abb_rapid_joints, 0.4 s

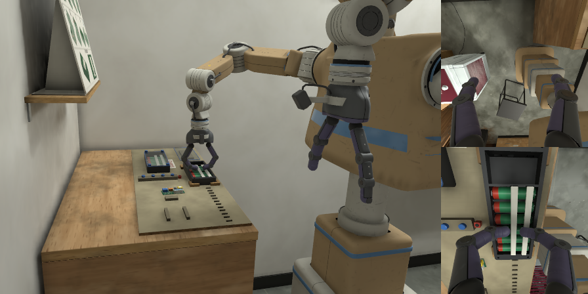R joints 102 55 -121 101 -69 3 -44, 359 -402 33, -3 0 -100, -100 3 3, 15, tips 0 -15 130, 0 16 131. L joints 140 40 -112 135 -71 33 -86, 279 253 233, 0 0 -100, 0 -100 0, 126, tips 0 75 146, 0 -74 147. Torso joints 500. Base. Camera 611 721 413, -27 -93 -25, -96 26 4
T_ROB_R: MoveAbsJ [102.3,55.3,-120.8,101.0,-68.6,3.5,-43.7], vmax, fine, tool0;
T_ROB_R: g_MoveTo 14.7;
T_ROB_R: Set_thumb [0.0,-15.4,130.2];
T_ROB_R: Set_index [0.0,15.9,130.7];
T_ROB_L: MoveAbsJ [139.7,39.9,-111.8,135.4,-71.4,33.0,-86.1], vmax, fine, tool0;
T_ROB_L: g_MoveTo 126.1;
T_ROB_L: Set_thumb [0.0,74.6,146.0];
T_ROB_L: Set_index [0.0,-74.1,146.5];
Set_torso [500.1];
Set_base [0.0,0.0,0.0];

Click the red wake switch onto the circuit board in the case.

T_ROB_R: MoveAbsJ [101.7,54.9,-116.8,97.2,-71.3,5.9,-24.2], vmax, fine, tool0;
T_ROB_R: Set_thumb [0.0,-15.8,130.2];
Set_base [0.0,0.1,0.0];
